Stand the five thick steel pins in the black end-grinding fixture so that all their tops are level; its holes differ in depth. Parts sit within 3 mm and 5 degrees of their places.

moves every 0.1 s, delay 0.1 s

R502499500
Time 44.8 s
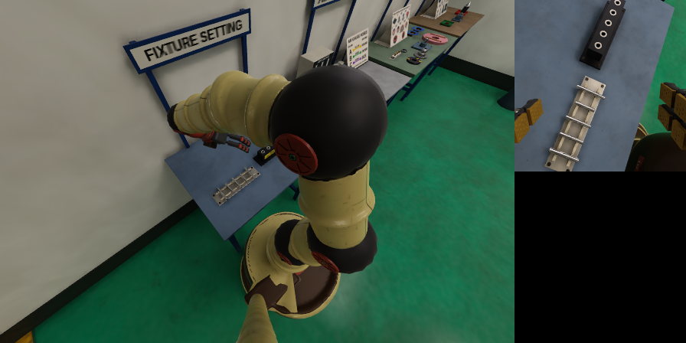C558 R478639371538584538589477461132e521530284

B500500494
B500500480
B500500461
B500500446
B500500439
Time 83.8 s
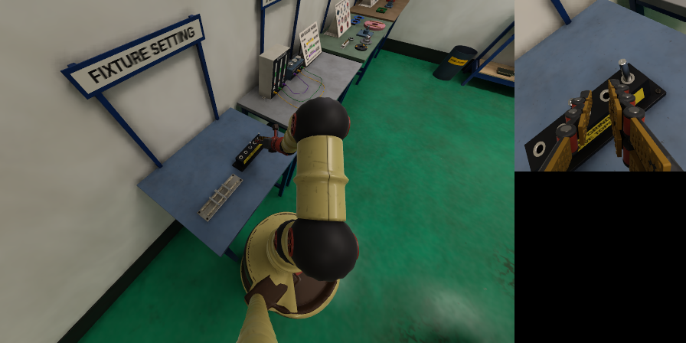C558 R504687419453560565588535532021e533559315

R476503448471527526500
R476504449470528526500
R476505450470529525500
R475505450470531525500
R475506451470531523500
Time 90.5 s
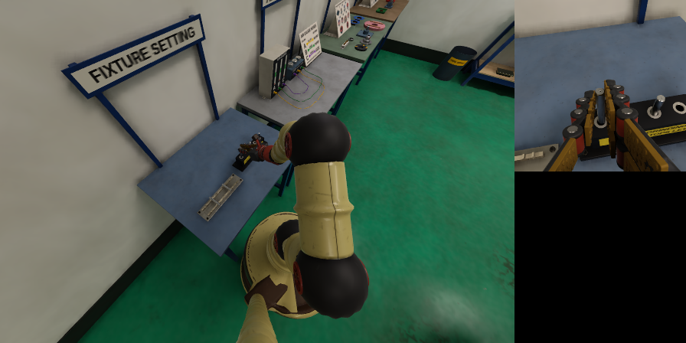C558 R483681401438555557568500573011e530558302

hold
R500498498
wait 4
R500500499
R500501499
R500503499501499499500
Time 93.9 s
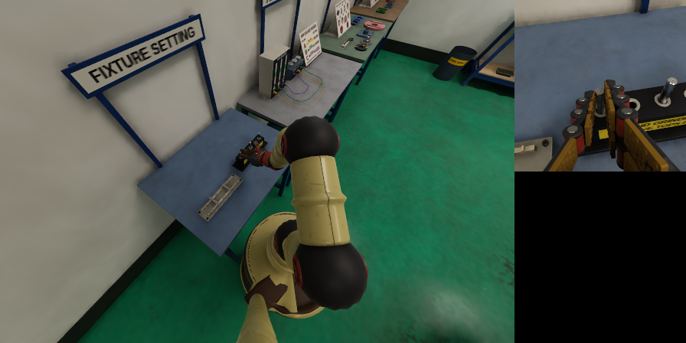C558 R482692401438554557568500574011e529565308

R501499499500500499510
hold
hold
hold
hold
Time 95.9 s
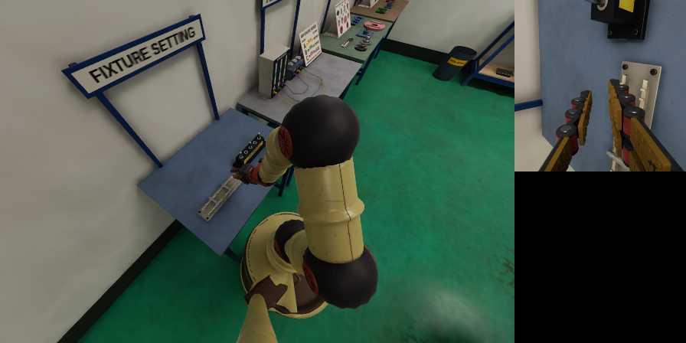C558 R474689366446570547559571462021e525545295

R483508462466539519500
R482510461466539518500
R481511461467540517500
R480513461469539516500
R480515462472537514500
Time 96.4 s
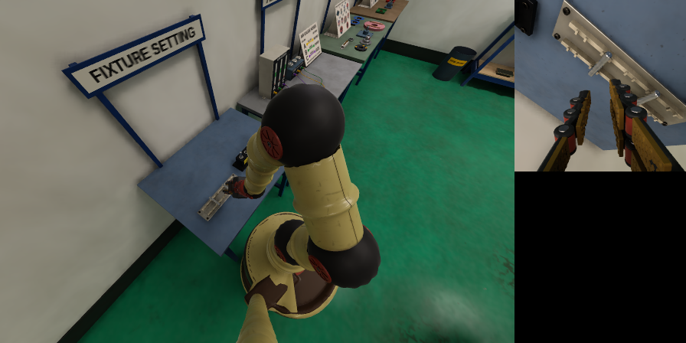C558 R465694347451578539491540409024e517541295

R483517468476531512500
R485518475481524509500
R489516485489514505500
R494512493
R499506497499500501500
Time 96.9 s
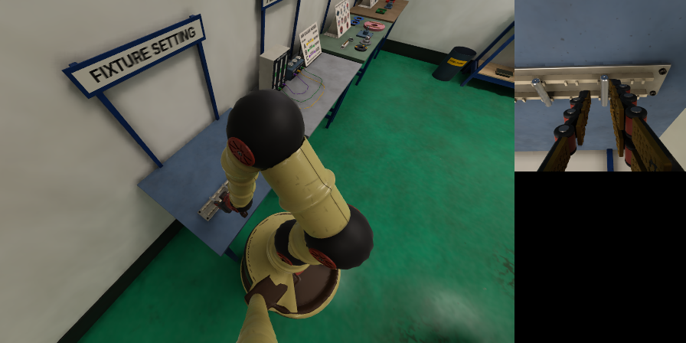C558 R457703333455583533443501418024e505544296

R501501499
hold
hold
R500499500500500500500
hold
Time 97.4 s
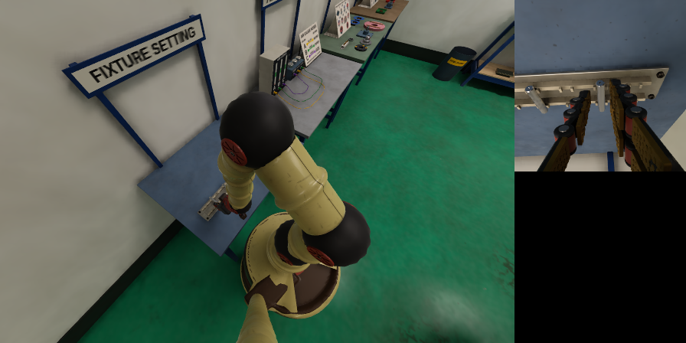C558 R456705332454583532442500418024e503545297

R501498500
R501500500
R499505502
R497509503
R496511504
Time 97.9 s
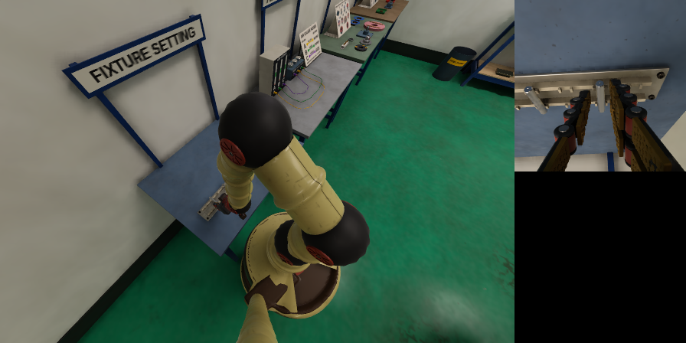C558 R455705333454583532442500418024e502546298

R497508503
R498505502
hold
R501500499
hold
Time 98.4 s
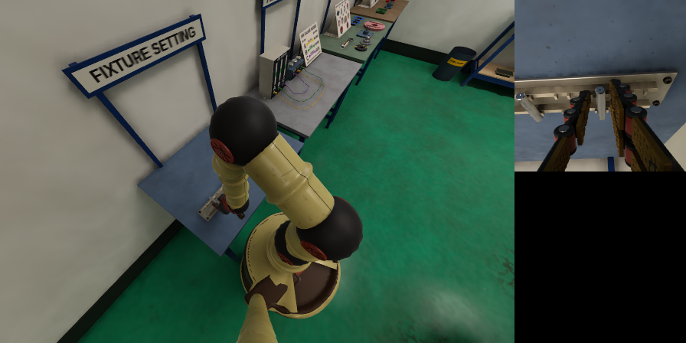C558 R454710334455583532442500418024e498550301

R501499500500501500476
hold
hold
hold
hold
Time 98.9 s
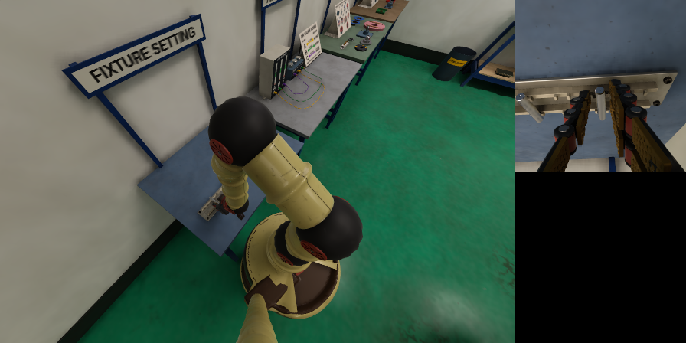C558 R454710334455583533442500419024e498550301

hold
hold
hold
hold
hold
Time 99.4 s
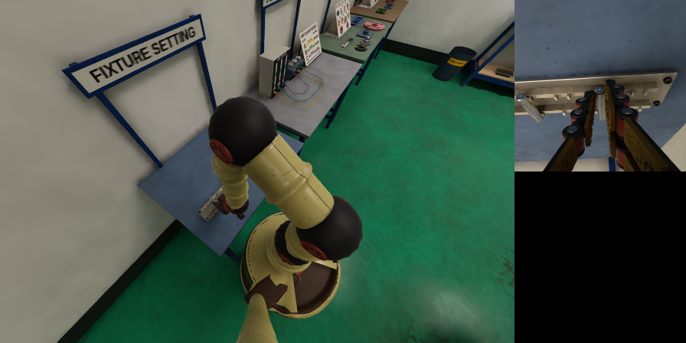C558 R454710334455583533442500419011e498550301

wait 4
R502499500
hold
hold
R503492501500499500500
R505484502501498500500
R513473509506492498500
R523466516512485495500
R534460527518477491500
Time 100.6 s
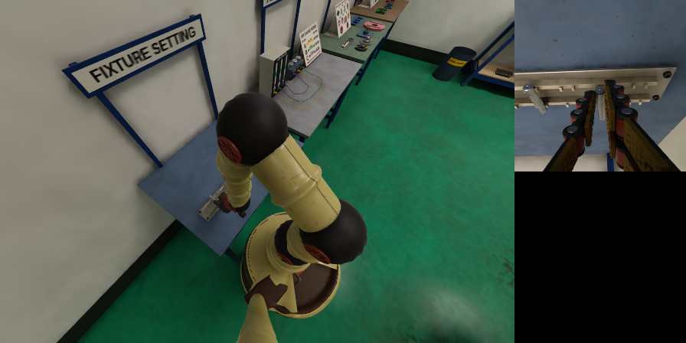C558 R456705335454583533445503416011e504546299

R540458535523472488500
R541459542527468486500e544484474
R540462545529466484500e536490473
R538465548531466482500
R536468550532466480500
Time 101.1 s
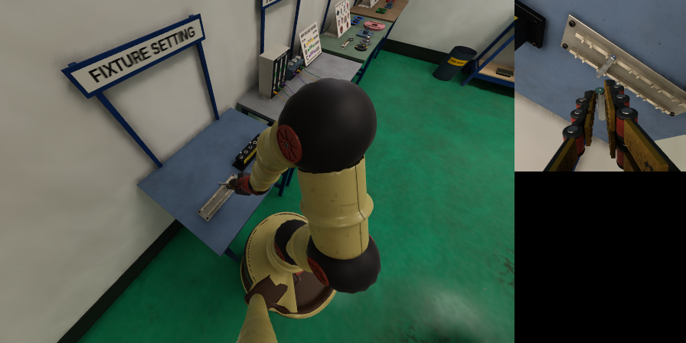C558 R473685352452578540495544410011e524536288

R533471552532466479500
R532474553532466478500
R530477555532467477500
R528480557532468476500
R525484559532469476500
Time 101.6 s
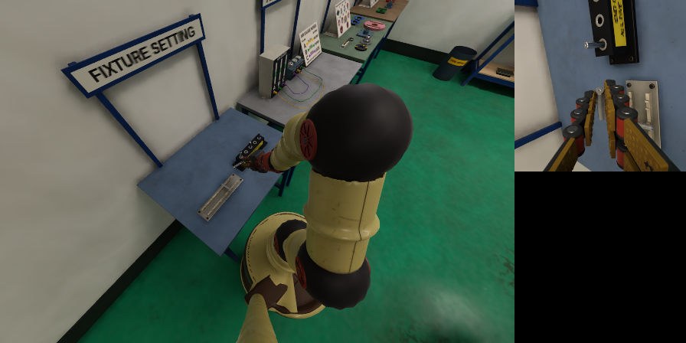C558 R489672377450570551558571460011e530536287

R523488561532470475500
R519493563532472475500
R516499565531474475500
R512508563529476477500
R509517558526479478500
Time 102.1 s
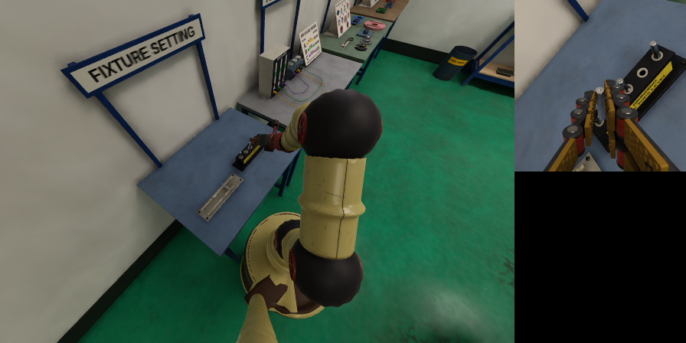C558 R499668408450561561586540531011e532546299

R505524544521484482500
R502527528516489487500
R500522513509494493500
R500515503505498497500
R500506500
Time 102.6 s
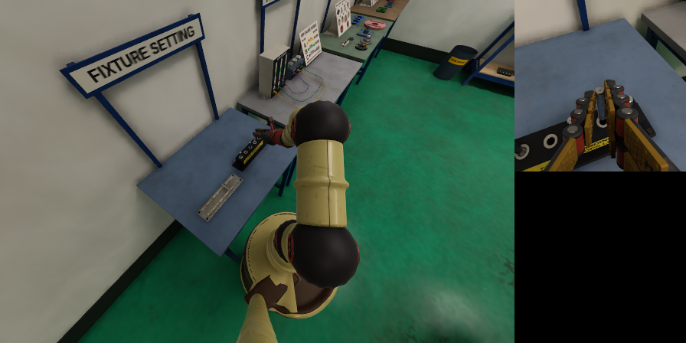C558 R502680427449555566580503560011e534562314

R499502498
hold
hold
hold
hold
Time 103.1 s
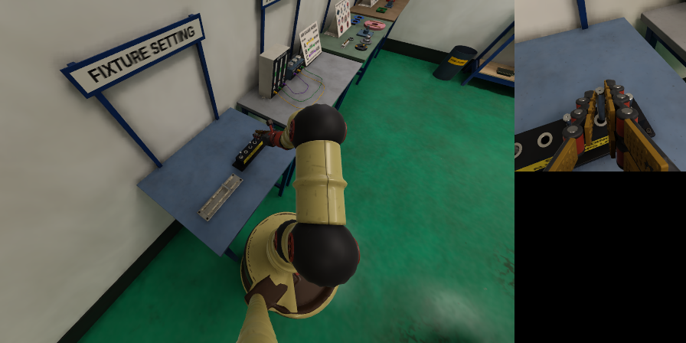C558 R502682428449555567580501560011e534564315

hold
R499497498
hold
R499498498
hold
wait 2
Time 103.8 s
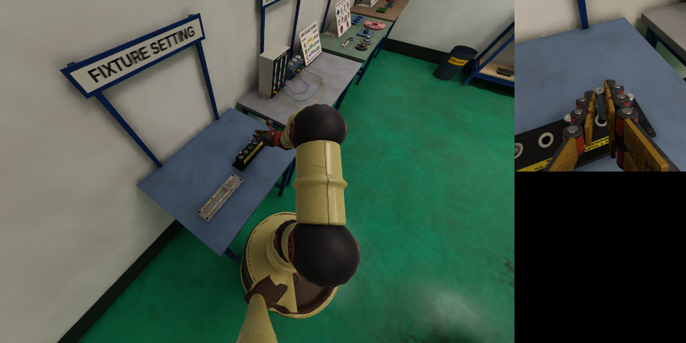C558 R502682428449555567580501560011e534564315

R499499498
R499501498
R500503498
R500504498
R500504498
R500504498
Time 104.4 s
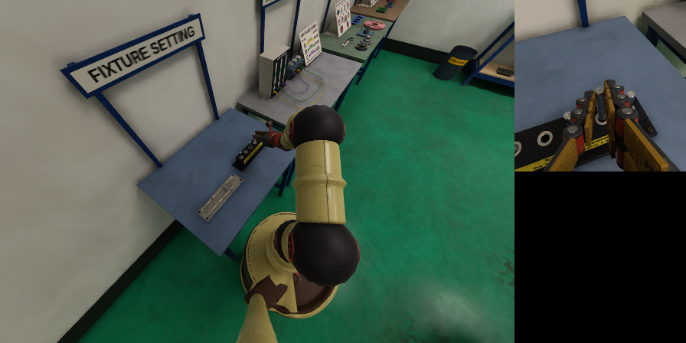C558 R502684428449555566580501560011e534565316

R500504498
R500505498
R500504499
R500504499
R500504499
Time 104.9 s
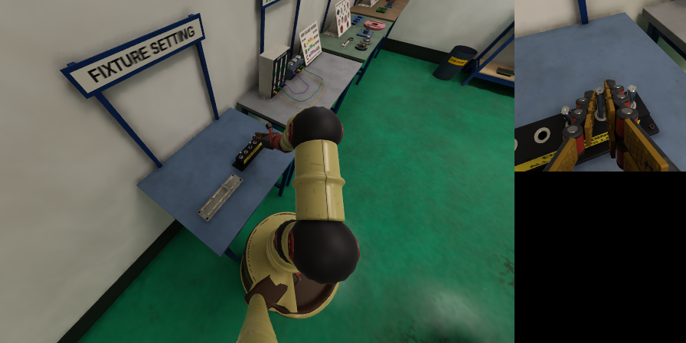C558 R502687428449555567580501560011e534567317

R500504498
R500504498
R500504498
R500504498
R500503499
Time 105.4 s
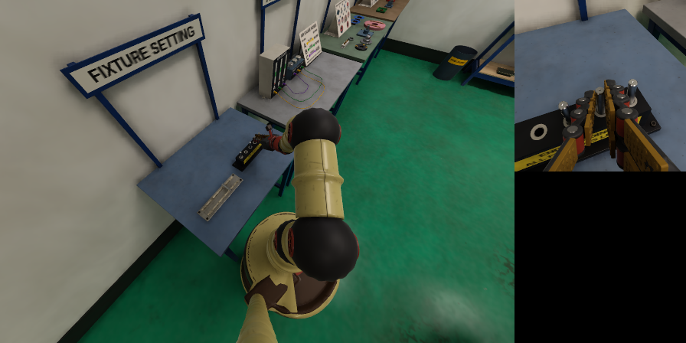C558 R502690427449555566580501560011e534569318

R499504499
R499504498
R500504498
R500498499
R500498499
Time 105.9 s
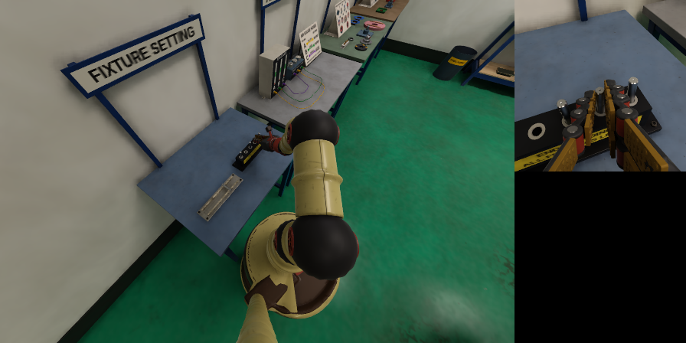C558 R502691428449554567580501560011e534570320

hold
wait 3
R500498498500500500510
hold
hold
hold
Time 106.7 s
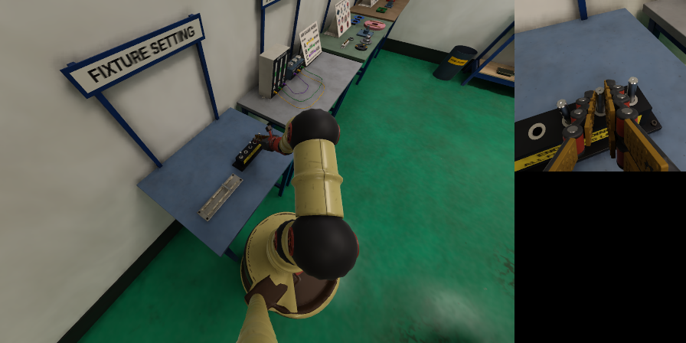C558 R502691428449554567580501560011e534570319

hold
hold
hold
hold
R500497497
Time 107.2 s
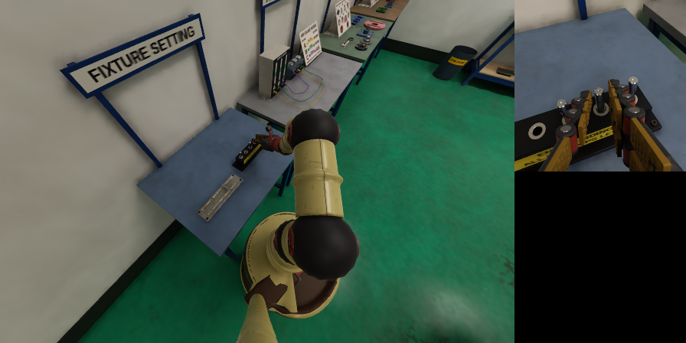C558 R502691428449555567580501560021e534570319

R502493494499500500500
R506487490497502502500
R510477482492507508500
R512471472485513515500
R509468460477519522500
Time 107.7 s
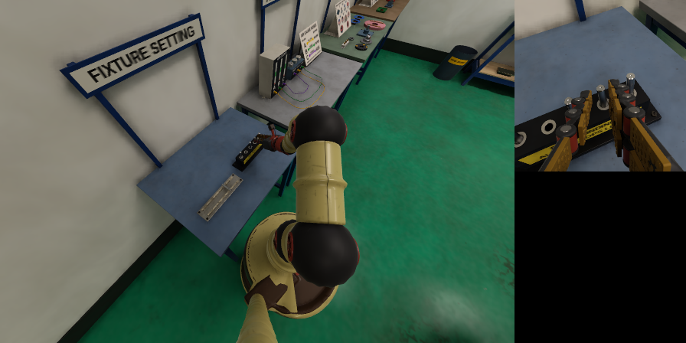C558 R505685422449556566583511554021e534565315

R502473450472524527503
R494482446469527529500
R486492446467529529500
R481500448466530529500
R478505450466531529500
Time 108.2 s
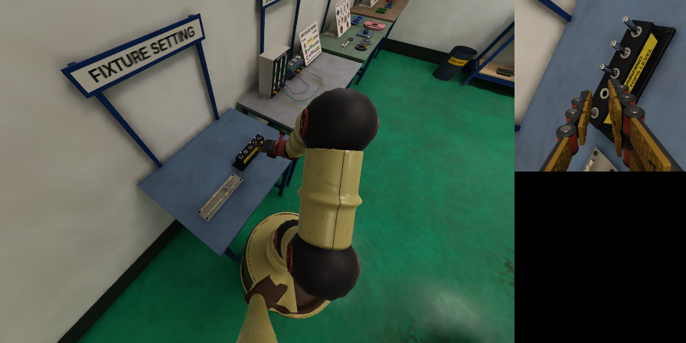C558 R503676399449563559577564497021e534547302

R476510452466532528500
R474513454465533527500
R473516455465534526500
R471518456466535526500
R470522457466536524500
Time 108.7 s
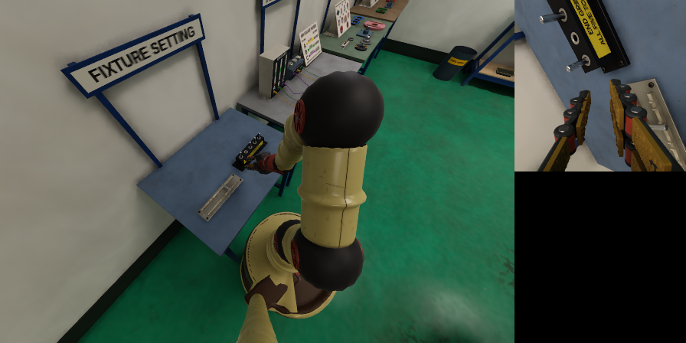C558 R491682376449571549520565427024e530539299

R469525457466535523500
R468527459468534521500
R469530462471531518500
R473530470476526514500
R478527478482519510500
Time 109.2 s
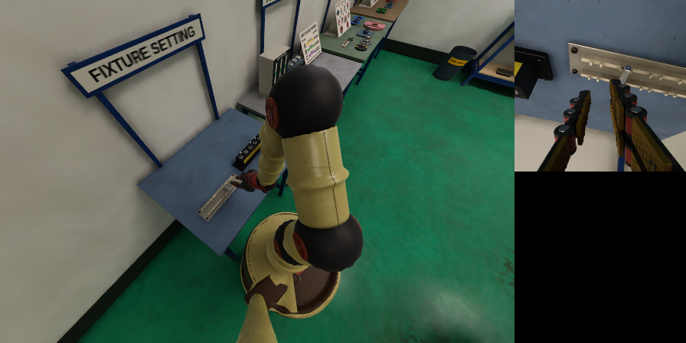C558 R475696357449576540454515413024e520541306

R486520488490510506500
R493513495496504503500
R498506498
hold
hold
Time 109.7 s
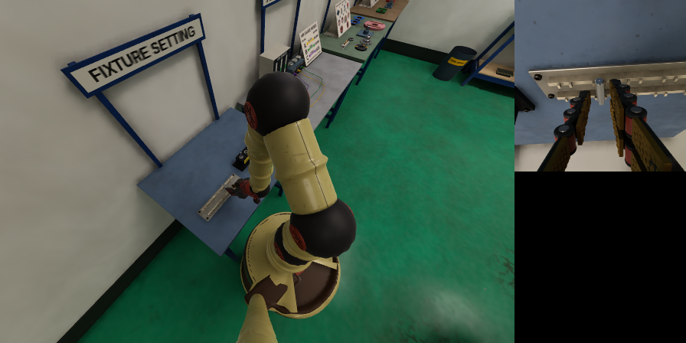C558 R470704352449577537441500419024e512547314

hold
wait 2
R502499501
hold
R502499501
hold
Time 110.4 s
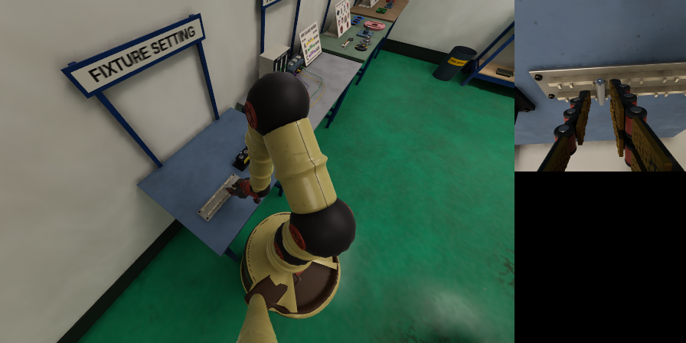C558 R470704353449577537442500419024e512548314

hold
R500499500500500500494
R499503501
R497507502
R496510502
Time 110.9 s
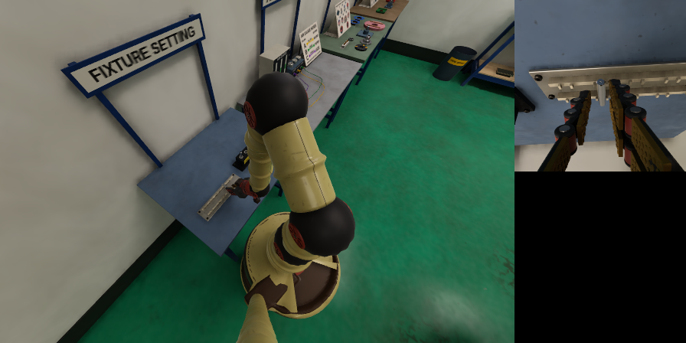C558 R469705353449577537442500419021e511548315

R496510503
R497507502
R499503501
R500500500
hold
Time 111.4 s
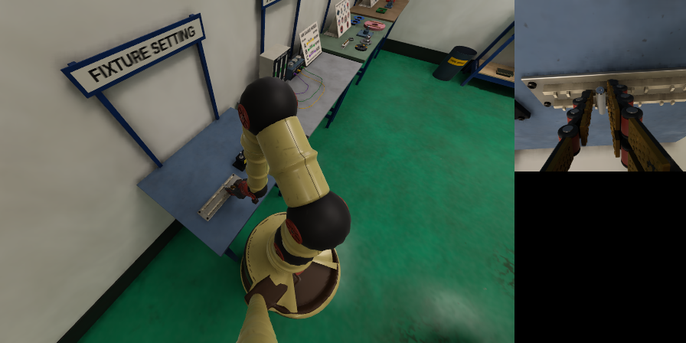C558 R468709354449577537442500419018e508552319

hold
R501499500500500500482
hold
hold
hold
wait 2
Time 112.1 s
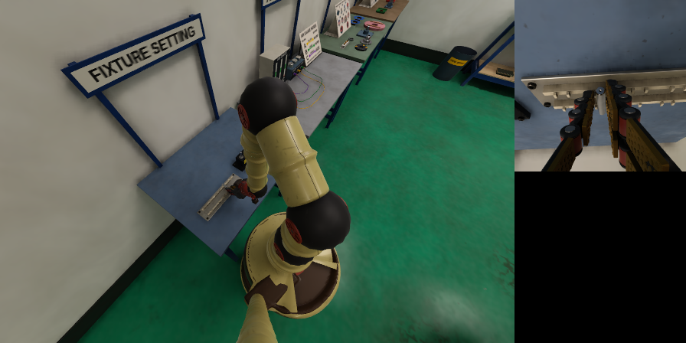C558 R468709354449578537442500419012e508552319

R501498500
hold
hold
hold
R501492500
R503485500502497500500
